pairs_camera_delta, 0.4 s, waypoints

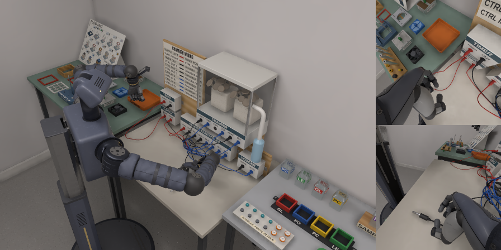R -24 293 1734, -37 87 31, -62 -48 62, 9, tips 18 30 107, 18 64 108, 7 44 74, -10 40 66, -21 39 60. L -269 -135 1939, 39 89 24, 42 6 -90, 9, tips 18 -30 106, 18 -64 108, 7 -44 74, -10 -40 66, -21 -39 60. Base. Camera 2133, 1 -79 -61

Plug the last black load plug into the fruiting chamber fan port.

R: position x=-29 y=+40 z=+4 rotation rx=+0.0 ry=+3.0 rz=+2.3 grip=-1 thumb thumb_x=+0 thumb_y=+0 thumb_z=+0 index index_x=-1 index_y=+0 index_z=+0 middle middle_x=+0 middle_y=+0 middle_z=+0 ring ring_x=+0 ring_y=+1 ring_z=+0 little little_x=+0 little_y=+0 little_z=-1 | L: position x=+0 y=+0 z=+0 grip=-1 thumb thumb_x=+0 thumb_y=+0 thumb_z=+0 index index_x=+0 index_y=+1 index_z=+0 middle middle_x=-1 middle_y=+0 middle_z=+0 ring ring_x=+0 ring_y=+0 ring_z=+0 little little_x=+0 little_y=+0 little_z=+0 | base forward=+0 left=+0 turn_left=+0.0
